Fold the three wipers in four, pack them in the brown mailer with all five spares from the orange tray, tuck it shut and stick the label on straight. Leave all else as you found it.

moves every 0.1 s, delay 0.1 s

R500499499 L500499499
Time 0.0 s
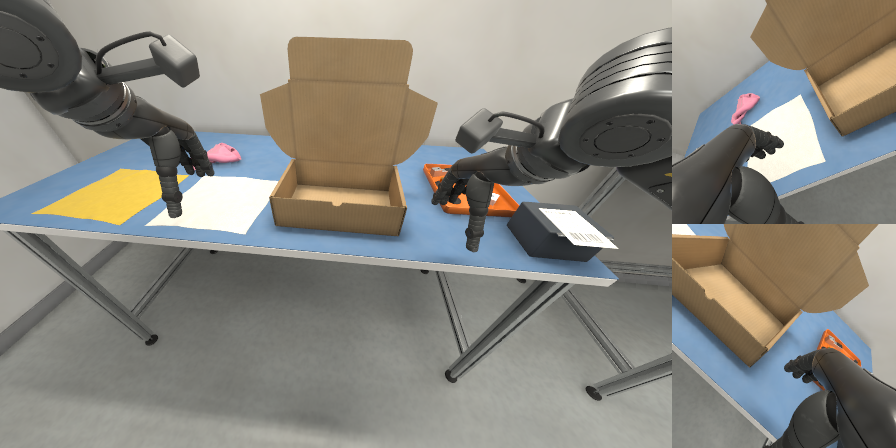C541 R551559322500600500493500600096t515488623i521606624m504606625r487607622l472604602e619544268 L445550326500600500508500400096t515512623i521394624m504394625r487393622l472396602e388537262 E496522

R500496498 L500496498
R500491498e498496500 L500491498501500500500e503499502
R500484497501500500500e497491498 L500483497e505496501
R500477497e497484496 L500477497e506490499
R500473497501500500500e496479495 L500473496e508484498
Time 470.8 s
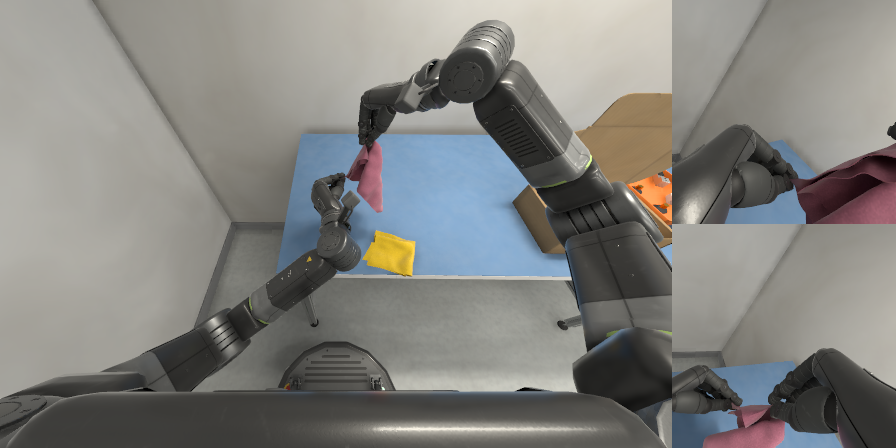C554 R518572356483598514434478572000t517542625i525552626m504548626r487547622l472549610e600570300 L504603359548524584584514448000t513452624i522449626m504452625r487453622l473451610e442627267 E500552

R499499499499499502500 L488489498503508512500e470492508
R500500499500499503500 L488488498503509513500
R500500498500500503500 L488487498503509513500
R500500498500500503500 L488486498503510514500
R499499498500499503500 L488485498503510514500
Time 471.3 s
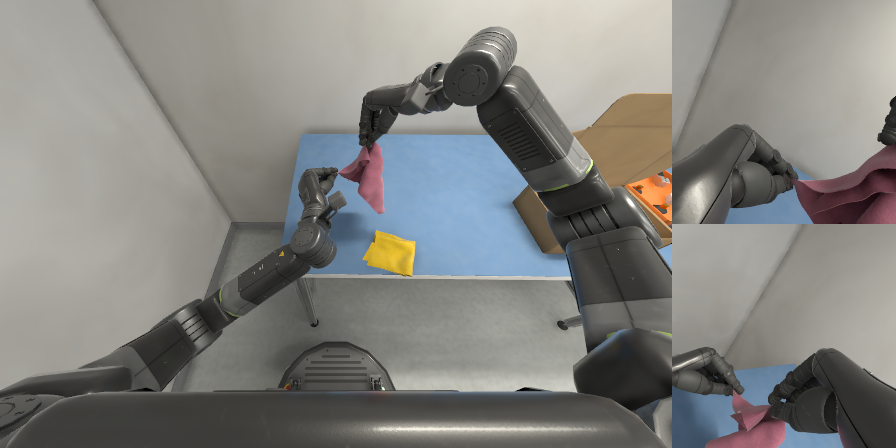C554 R518572356479597513434476571000t517542625i525552626m504548626r487547622l472549610e601572299 L499598358553531579572532439000t513452624i522449626m504452625r487453622l473451610e428623270 E500552

R499500498499499503500 L488484498503510514500
R499500498499499503500 L488483498503510514500e466478512
R499500498499500503500e504501497 L488481498504510515500
R499500498500500503500 L489481498504510515500
R499501498500499503500 L490480497503511515500
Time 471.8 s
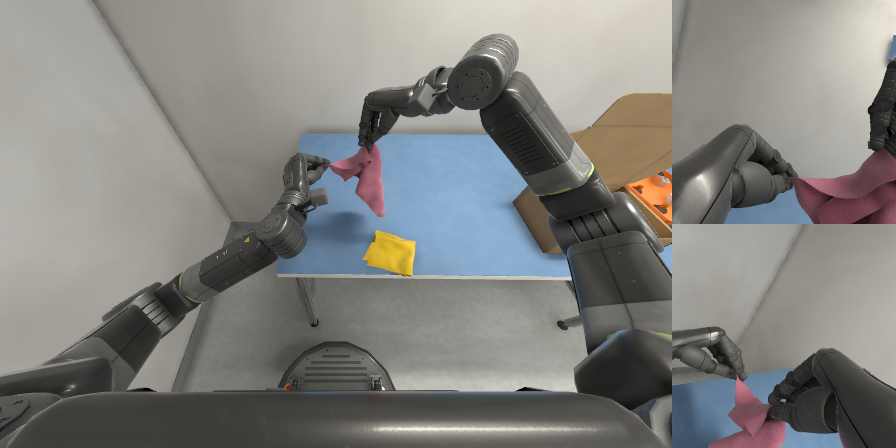C554 R517572356474596511435474571000t517542625i525552626m504548626r487547622l472549610e602573298 L493590357557542571548553430000t513451624i522449626m504451625r487453622l473451610e411613275 E500552

R499501498500499503500 L491480497503511515500
R500501498499499503500 L492480497503510515500
R499501498499499503500 L493481497503510515500
R499501498499499503500 L495480497503510515500
R499501498500500503500 L495481498503510515500
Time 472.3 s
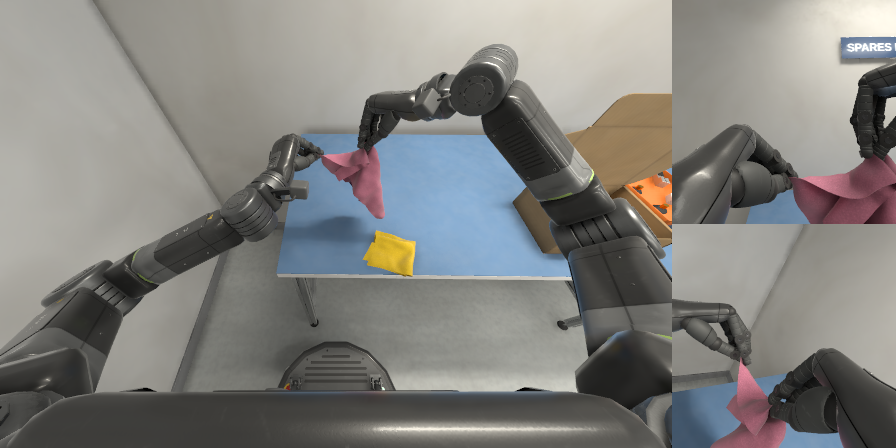C554 R517573355469594510435471570000t517542625i525552626m504548626r487547622l472549610e604575296 L489582356557553563520565427000t513451623i522449626m504451626r487453622l473451610e398599280 E500552

R500501498500500503500 L496481498503510514500
R500501498500500503500 L497481497503510514500e482464507
R500500498499499503500 L498482497503509513500e485464506
R499501498499499503500 L498483498503509513500e487466505
L498484498502508512500
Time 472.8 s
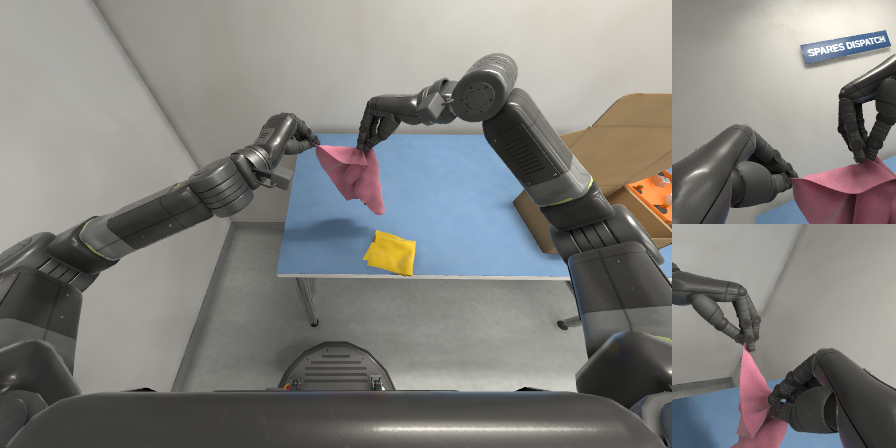C554 R517574355464593509436468570000t517542625i525552626m504548626r487547622l472549610e605577295 L488574355553563557492570429000t513450623i522450626m504451626r487453622l473451610e389582283 E500552

R500501499500500502500 L498485498502508511500
R500500499500500502500 L499485498502507510500
R500501498500499502500 L500487498502507509500
R500500498500499502500 L500487498502506509500
L500489498502505508500
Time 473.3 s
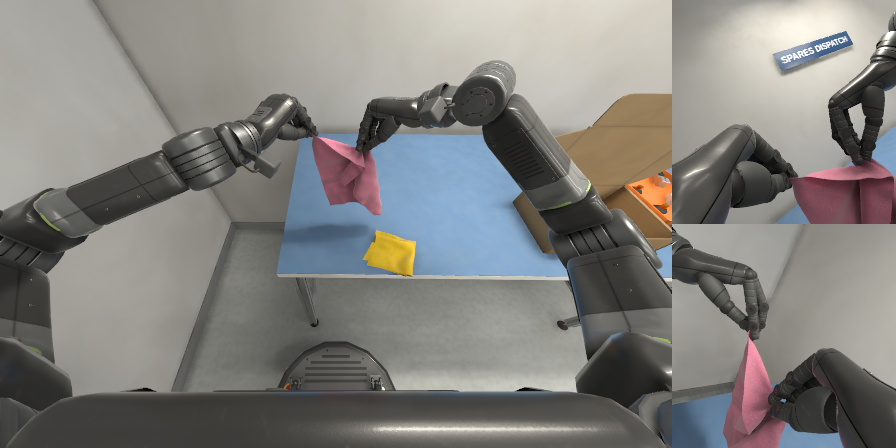C554 R516575355461592508436466569000t517542625i525552626m504548626r487547622l472549610e605579294 L487567355548570553471569434000t513450623i522450626m504450626r487453622l473451610e385569285 E500552

R500500499500500501500 L500493498
hold
hold
hold
hold
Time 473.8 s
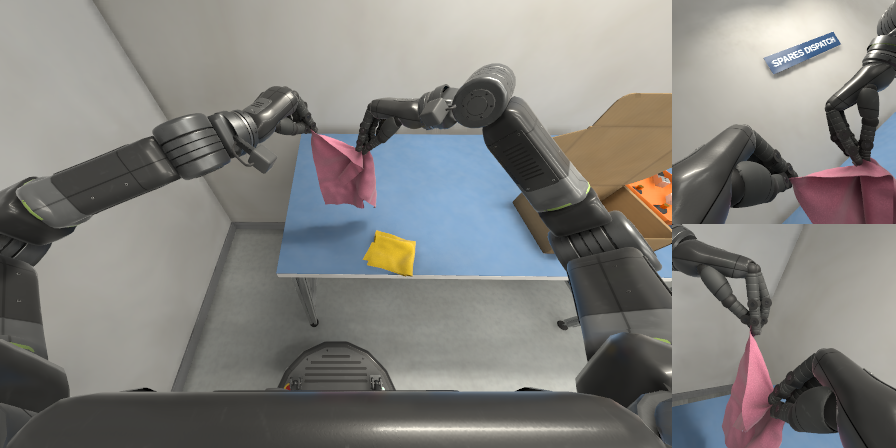C554 R516575355460591508436466569000t517542625i525552626m504548626r487547622l472549610e605579294 L487565354545572552465568436000t513450623i522450626m504450626r487453622l473451610e384564285 E500552

hold
hold
R501499499 L501498498
hold
hold
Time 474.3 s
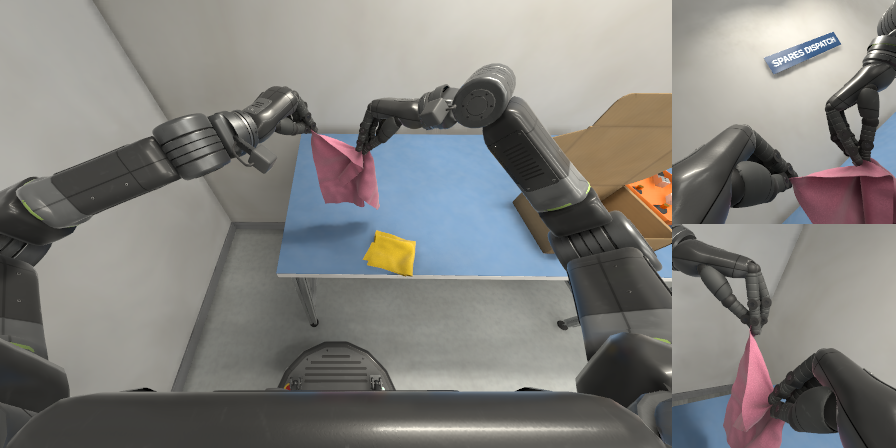C554 R516575355460591508436466569000t517542625i525552626m504548626r487547622l472549610e605579294 L487565354545572552465568436000t513450623i522450626m504450626r487453622l473451610e384564285 E500552

L500499499
hold
hold
hold
hold
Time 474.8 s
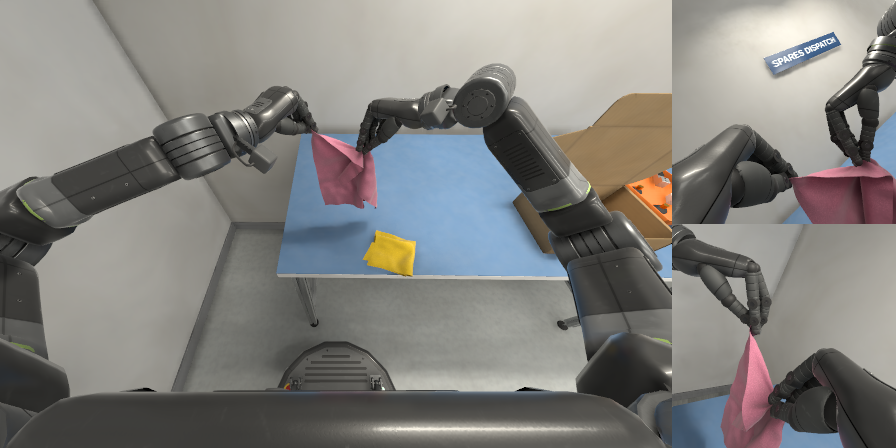C554 R516575355460591508436466569000t517542625i525552626m504548626r487547622l472549610e605579293 L487565354546572552465568436000t513450623i522450626m504450626r487453622l473451610e384564285 E500552

hold
hold
hold
Rt501523491i495486495m501494497r500501500l500501500
Rt500511495i496494497m500502499r499508501l498507501
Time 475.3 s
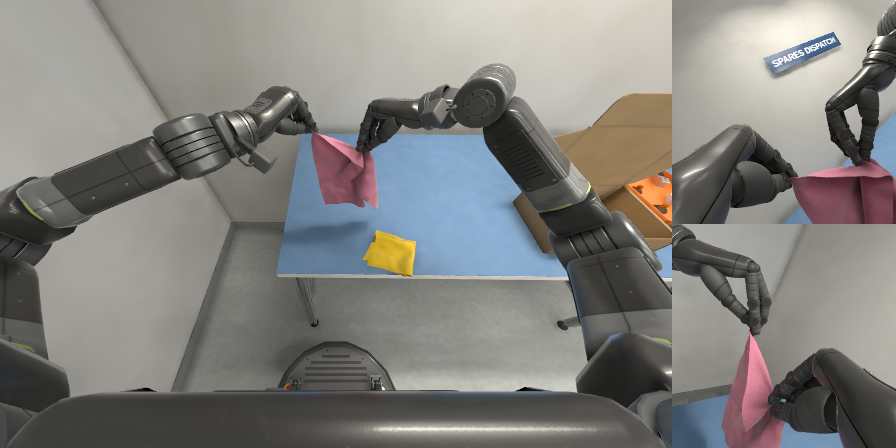C554 R516575355460591508436466569000t517542625i525552626m504548626r487547622l472549610e605579293 L487565354546572552465568436000t513450623i522450626m504450626r487453622l473451610e384564285 E500552

Rt499492499i497508500m500514500r500513501l498516501
Rt499482499i497518500m500519500r499520500l500520500
Rt500480500i499519500m500517500r501516500
Rt499487500i498511499r501509499l502507499
Rt500496500i499502499r501504499l501503499
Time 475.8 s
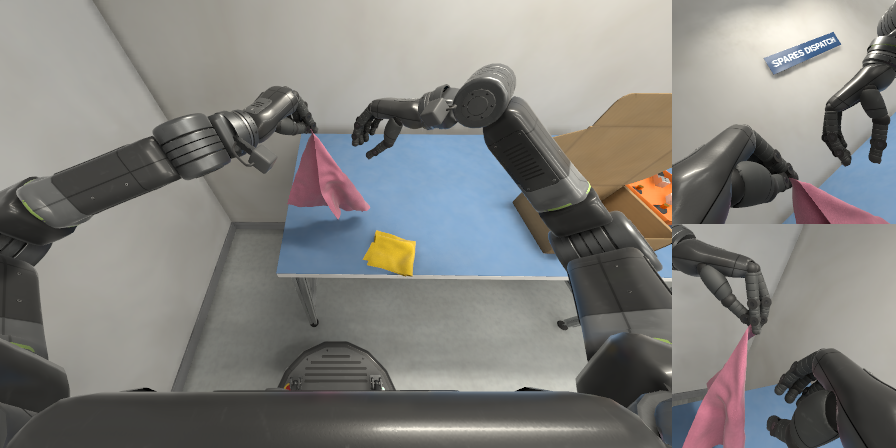C554 R516575355460591508436466569028t515526624i522570626m504568625r487568622l471569610e605579293 L487565354545572552465568436000t513450623i522450626m504450626r487453622l473451610e384564285 E500552

hold
R501500498i500499500
Ri500499500
R500500499
R500500499
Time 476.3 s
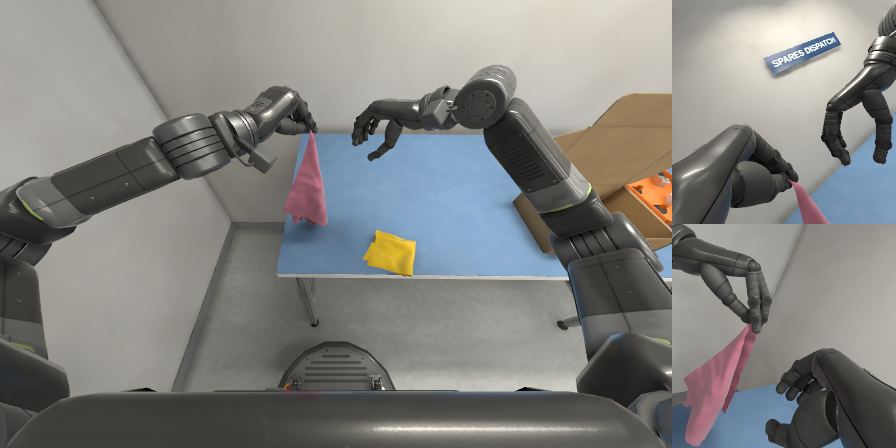C554 R517576354460591508436466569030t515524624i521569625m504570625r488570621l472571609e605579293 L487565354546572552465568436000t513450623i522450626m504450626r487453622l473451610e384564285 E500552

hold
hold
R500499499
hold
hold
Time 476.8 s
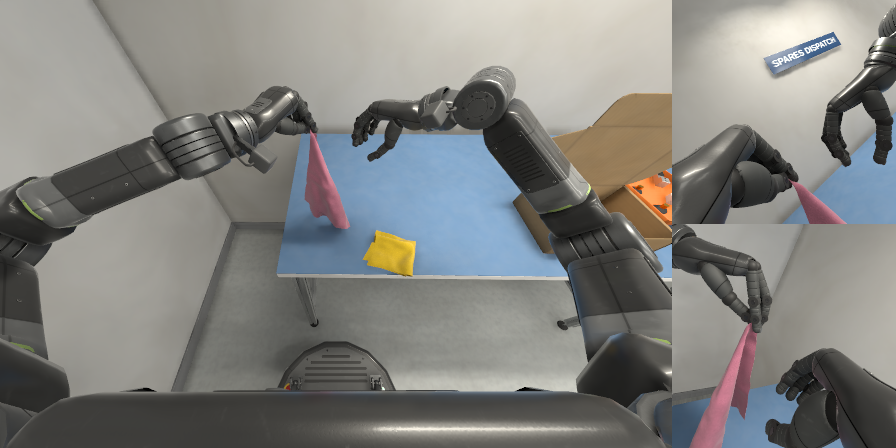C554 R517576354460591508436466569030t515524624i521569625m504570625r488570621l472571609e605580293 L487565354546572552465568436000t513450623i522450626m504450626r487453622l473451610e384564285 E500552

hold
hold
Re503495500
Re509485499
Re513476498
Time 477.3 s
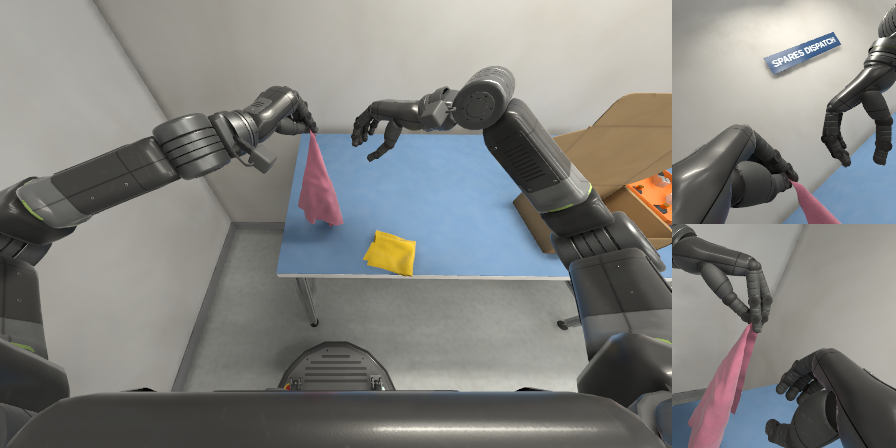C554 R516576354460591508436466569030t515524624i521569625m504570625r488570621l472571609e606579293 L487565354546572552465568436000t513450623i522450626m504450626r487453622l473451610e384564285 E500552

Re515472497
Re513472497
Re511473497
Re510472497
Re508473497
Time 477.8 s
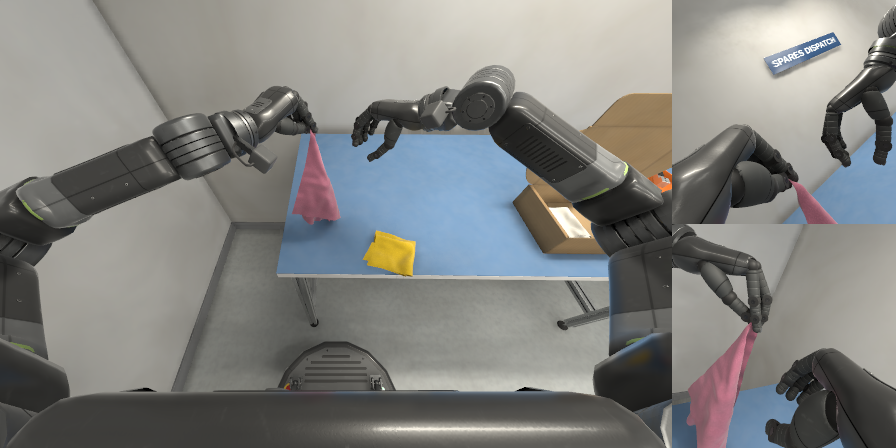C554 R516576355460591508436466569030t515524624i521569625m504570625r488570621l472571609e612567292 L487565354546572552465568436000t513450623i522450626m504450626r487453622l473451610e384564285 E500552

R504498498 L501497499
R510496496e509490492 L502494499
R514498494499501501500 L503494499
R513498494500503503500 L503494498499500501500
R512500494500505505500 L502495498
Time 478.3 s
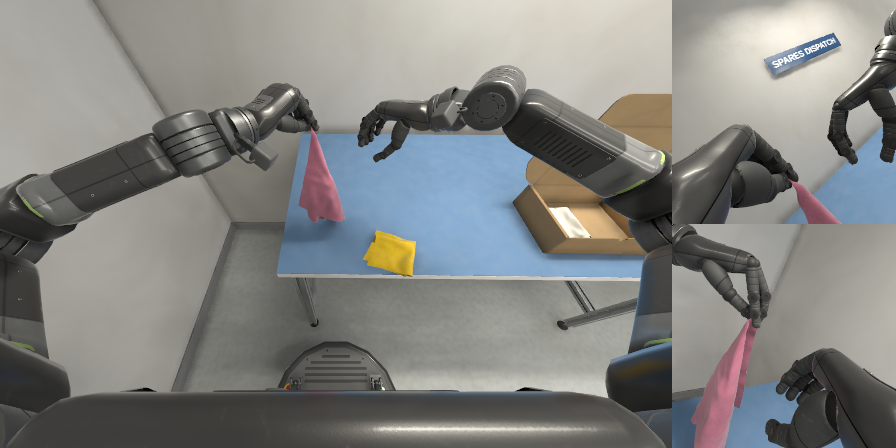C554 R520575353459591508437466570030t515524624i521569625m504570625r488570621l472571609e617559289 L488564354545572552465568436000t513450623i522450626m504450626r487453622l473451610e385564286 E500552

R511501494500508507500 L501496499499500501500
R511503493499511509500 L501497499499500501500
R510504493499513511500 L501497499499500502500
R509505493499514512500 L501497499499499502500
R507505492499514512500 L501497500498499502500
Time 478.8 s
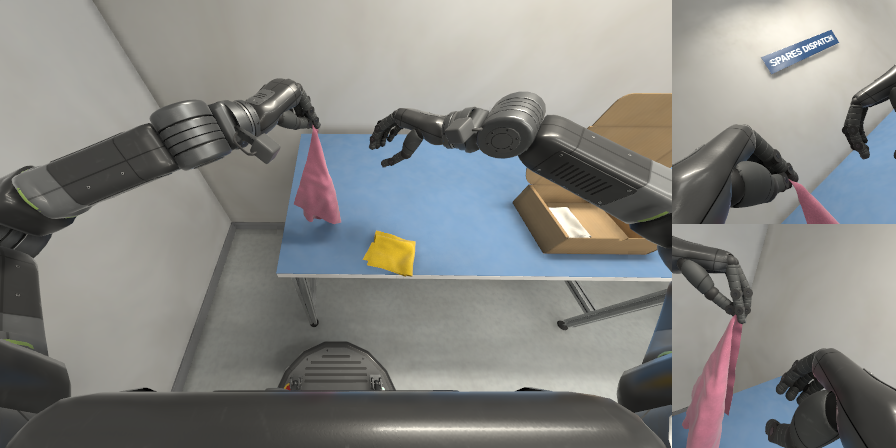C554 R525577351448584515456458579030t515524624i521569625m504570625r488570621l472571609e623561280 L488562354544574551463566435000t513450623i522450626m504450626r487453622l473451610e386562287 E500552

R505505491499513512500 L501497499
R503506491499513512500 L501497499499500501500
R502508490499513512500 L501497498499500501500
R502510490499513512500 L501497499499500501500
R502511490499513512500 L501497499499500501500
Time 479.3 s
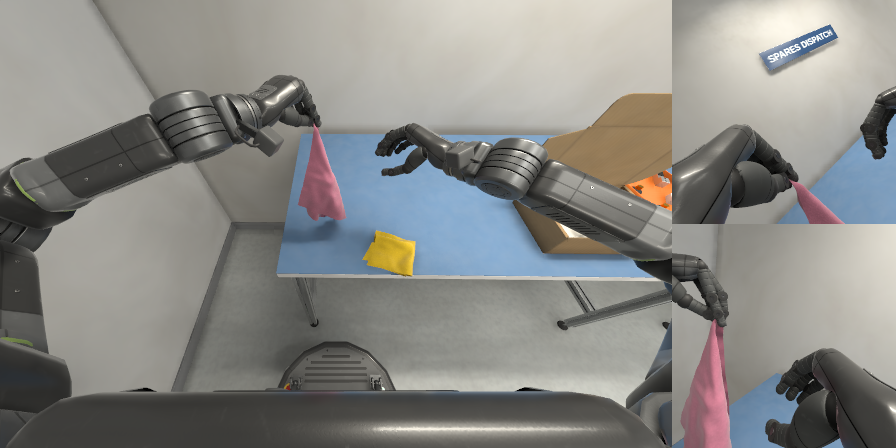C554 R527580348437573527484454587030t515524624i521569625m504570625r488570621l472571609e627569272 L489562354542576549463564432000t513450623i522450626m504450626r487453622l473451610e387560289 E500552

R502512489499513512500 L501497499499500501500
R501514489499514512500 L500496499499499501500
R501515489499514512500 L500497499499499501500
R500515489499514512500e492532487 L501497498499500501500
R500515489499514512500e490533486 L501498499499500501500
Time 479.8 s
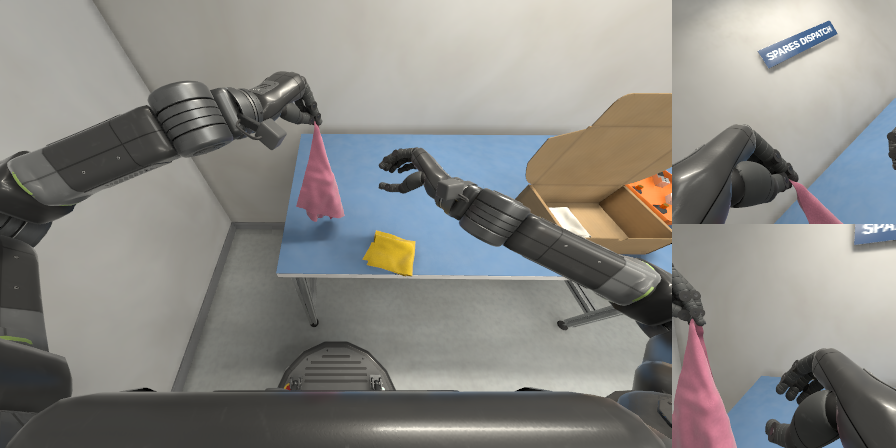C554 R528586343431560541514455588030t515524624i521569625m504570625r488570621l472571609e626583265 L489561354540578548462562431000t513450623i522450626m504450626r487453622l473451610e387558290 E500552

R500515490500514512500e486535486 L501497499499500501500
R500516490500514512500e483536484
R499516490499514513500e480537484 L501497499499500501500
R499514490499514513500e477536484 L501498499
R498513491499514512500e475536484 L501498499499499502500
